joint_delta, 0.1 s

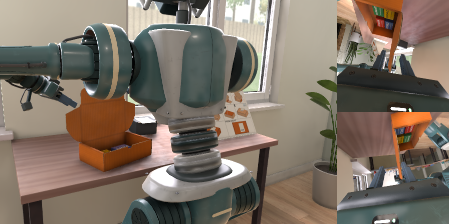R joints 85 30 -84 58 -43 86 -85, 540 -88 246, -30 73 -61, -93 -37 1, 47. L joints 87 86 -95 119 132 -45 119, 403 225 232, 25 -78 -57, 95 30 0, 40. Torso joints 356. Base. Camera -586 423 410, 83 -52 -20, -53 -85 4

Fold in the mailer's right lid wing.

R476480510471506460498500 L500500500500501500499500 B500500500
